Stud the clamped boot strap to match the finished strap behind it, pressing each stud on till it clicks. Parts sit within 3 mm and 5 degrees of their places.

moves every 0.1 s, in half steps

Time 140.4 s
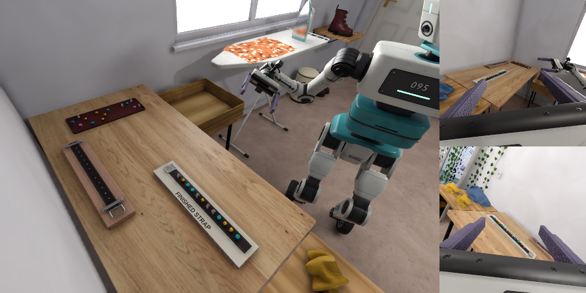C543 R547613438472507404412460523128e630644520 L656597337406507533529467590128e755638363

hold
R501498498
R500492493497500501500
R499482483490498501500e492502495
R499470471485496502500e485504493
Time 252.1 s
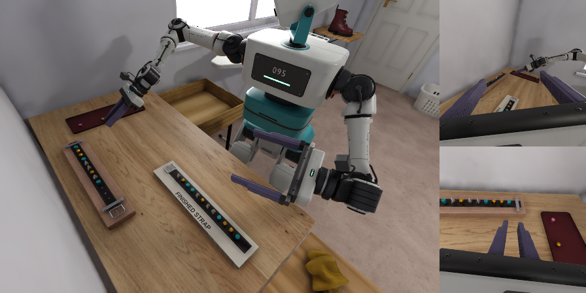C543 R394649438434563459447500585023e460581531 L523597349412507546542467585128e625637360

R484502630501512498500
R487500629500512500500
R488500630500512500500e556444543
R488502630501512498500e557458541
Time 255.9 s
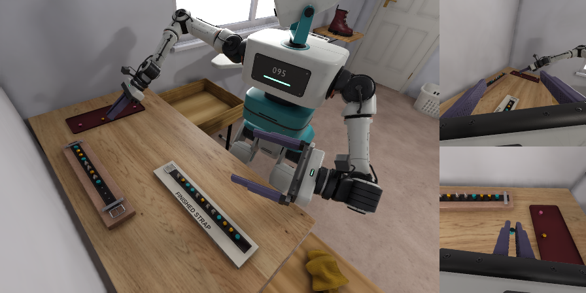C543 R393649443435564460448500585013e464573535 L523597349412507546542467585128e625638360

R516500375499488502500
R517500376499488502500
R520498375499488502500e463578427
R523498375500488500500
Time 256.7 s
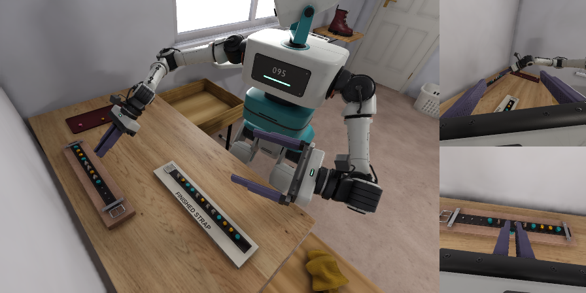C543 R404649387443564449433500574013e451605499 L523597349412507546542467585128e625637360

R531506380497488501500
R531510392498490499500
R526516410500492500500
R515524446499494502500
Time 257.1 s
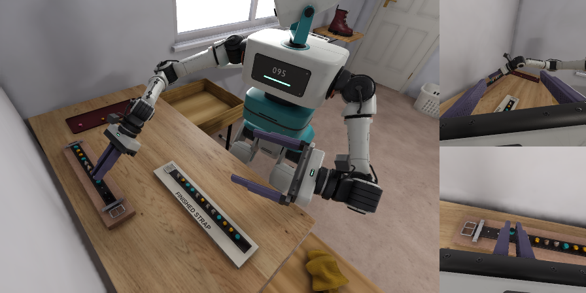C543 R410652365447564445428500569013e452610479 L523597349412507546542467585128e625637360

R505528477
R500520496
hold
hold
hold
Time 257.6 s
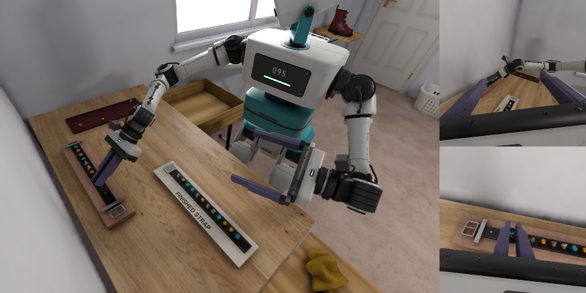C543 R410655364447563444427500568013e453612476 L523597349412507546542467585128e625638360

hold
R501508503
R500518504
R500522504
R498520503
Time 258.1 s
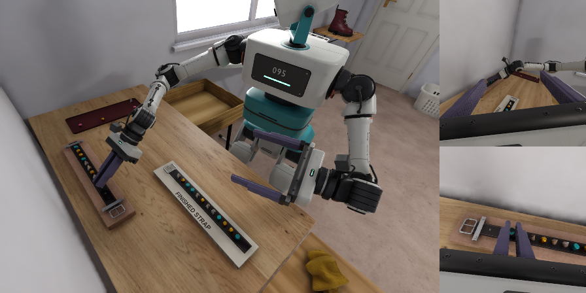C543 R410658365447564444427500568013e453613477 L523597349412507546542467585128e625638360

R500516500
R501514498
R500512500
R500510500
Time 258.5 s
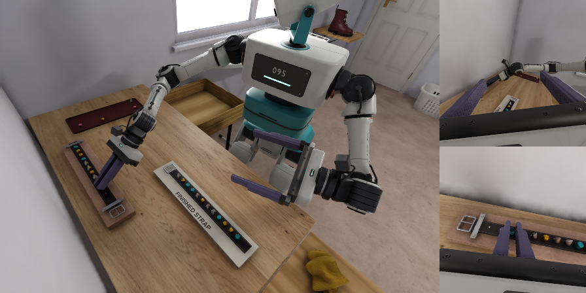C543 R410661364447563444427500568013e454615477 L523597349412507546542467585128e625638360

hold
hold
R500502500500500500500
hold
hold
hold
R500500500
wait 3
R500500500500500500510
R500500500500500500505
hold
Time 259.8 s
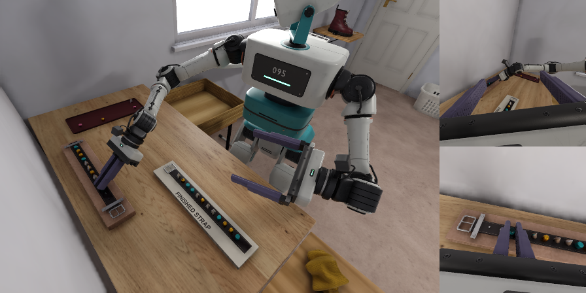C543 R410661364447563443427500568013e454615477 L523597349412507546542467585128e625638360

hold
hold
hold
hold
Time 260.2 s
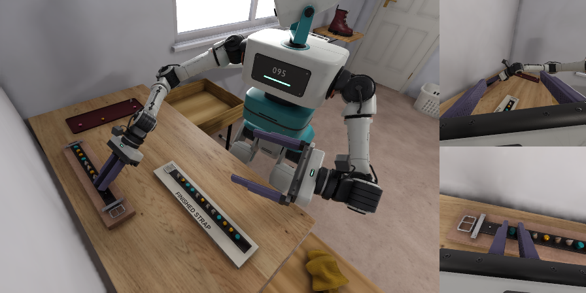C543 R410661364447563443427500568018e454615477 L523597349412507546542467585128e625638360

hold
hold
hold
R500496500501500498500
R500492500
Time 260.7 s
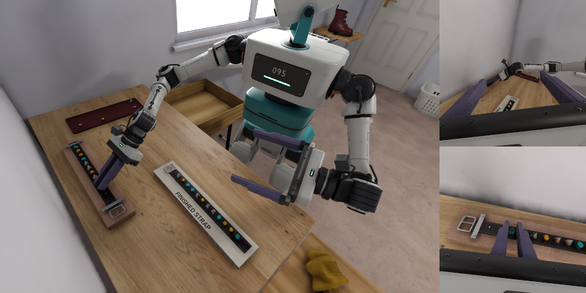C543 R410660364447564444427500568018e454614477 L523597349412507546542467585128e625638360

R499488502
R500492500
hold
hold
R500498500500500500482
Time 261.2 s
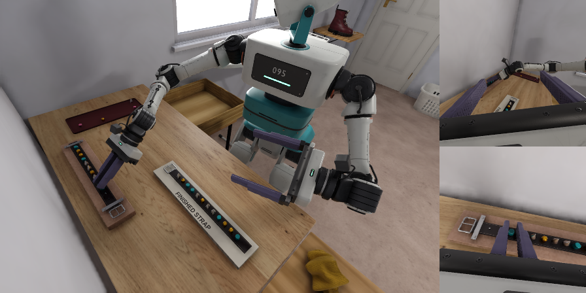C543 R410659365447564444427500568018e453614477 L523597349412507546542467585128e625638360

hold
R500500500
hold
hold
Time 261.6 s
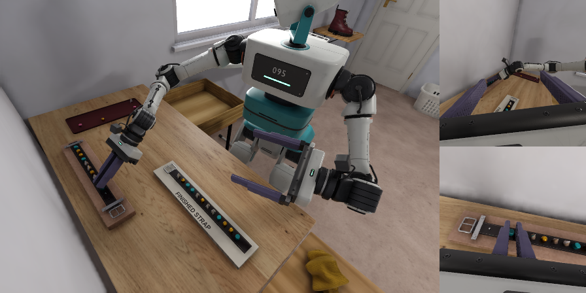C543 R410659365447564444427500569003e453614477 L523597349412507546542467585128e625638360

hold
R500502500
R502510501501500498500
R501520503504500498500
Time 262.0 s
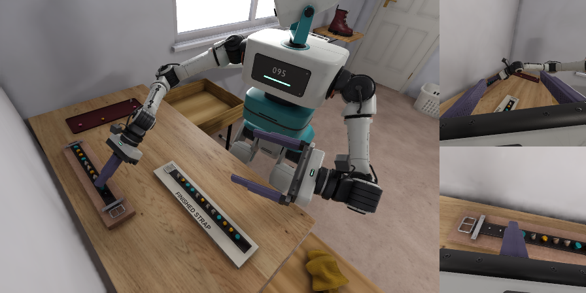C543 R410660365447564444427500569000e453614477 L523597349412507546542467585128e625638360

R501524506504500498500
R502534508505500496500
R502544508506502494500
R502550511509502494500
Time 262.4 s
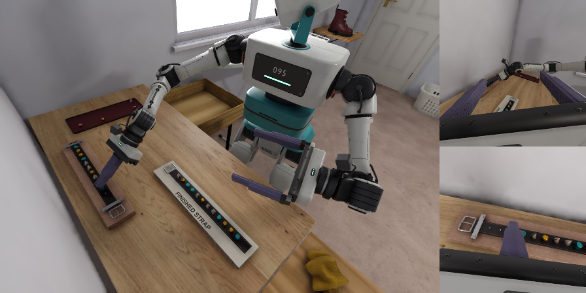C543 R410660365448564444427500568000e454614477 L523597349412507546542468585128e625637360

R502550511
hold
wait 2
R502542508
R500530507506500494500
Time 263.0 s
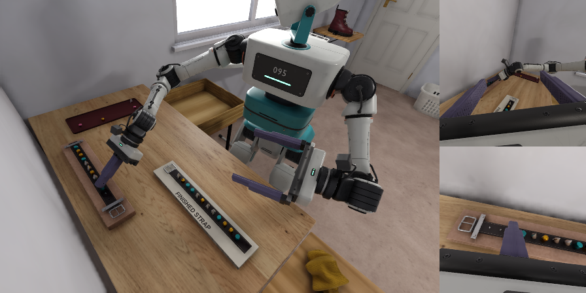C543 R410660365447564444427500568000e454614477 L524597349412507546542468585128e625638360

R501514503504500498500
R499498502502500501500
R498482499500500500500
R496464502500502500500
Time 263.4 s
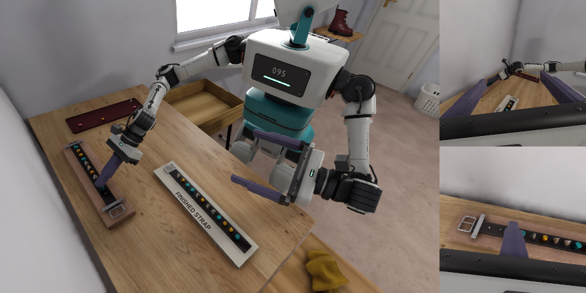C543 R410659365447564444427500568000e453614477 L523597349412507546542467585128e625638360

R490454527500506500500
R478456557500514500523
R467468586500520500500
R461484606500526500500
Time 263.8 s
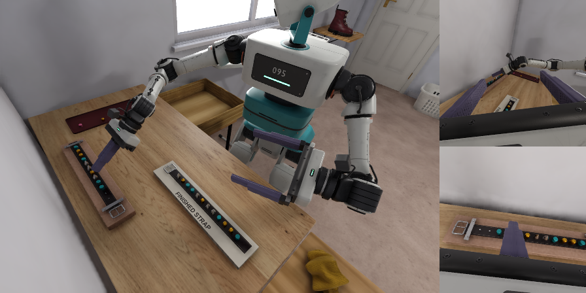C543 R406650376442563449434500575000e451609485 L523597349412507546542467585128e625638360

R458494615500528500500
R456496614500528500500
R456498614500528500500
R456500614500528500500
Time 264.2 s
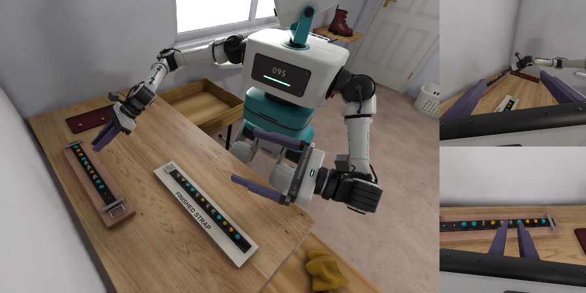C543 R396648402432563462451500587023e451604502 L523597349412507546542467585128e625638360

R458502615500528500500
R458502615501528498500
R458500615502528501500
R458500615502528501500
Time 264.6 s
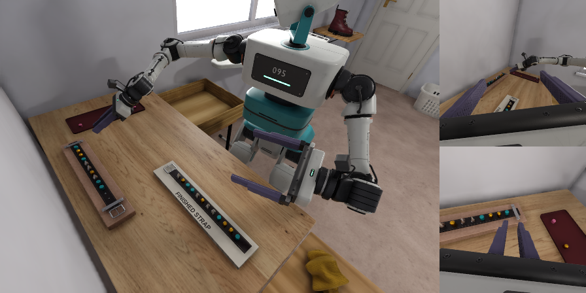C543 R386648427426563477471500596023e453597515 L523597349412507546542467585128e625638360

R458504615500530500500
R458508615500530500500
R459516614500528500500
R460526607500526500500
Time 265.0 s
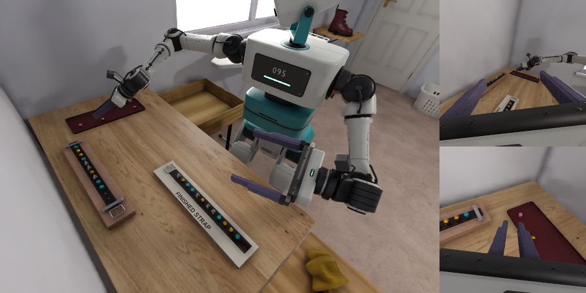C543 R378649450423563492490501599023e456589524 L523597349412507546542467585128e625638360

R466546590503522499500
R476562568503516499500
R489562536500508500500
R497552512
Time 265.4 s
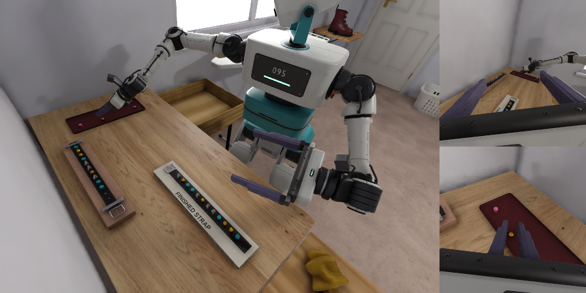C543 R371662468422563504505500600023e457589526 L523597349412507546542467585128e625638360

R500538500
R501526498
R500514500
hold
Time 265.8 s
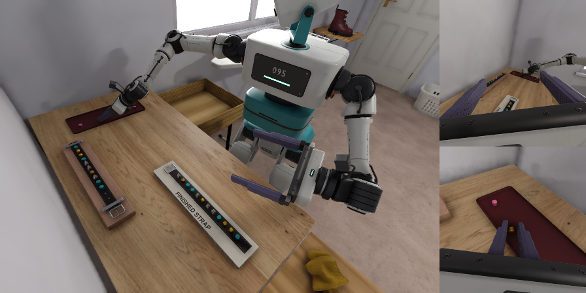C543 R371668468422563504505500600023e457592524 L523597349412507546542467585128e625638360

hold
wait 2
R500500500500502500477
hold
R500500500500500500500
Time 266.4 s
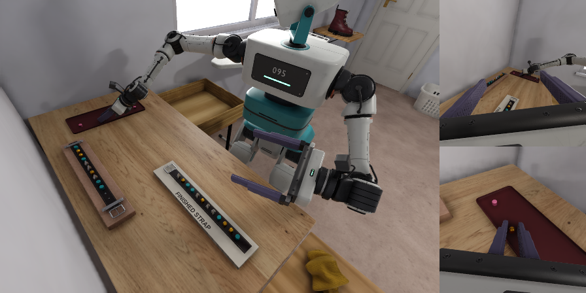C543 R371668468422563504506500600023e457593524 L523597349412507546542467585128e625638360

hold
hold
hold
R500496500
R500482500
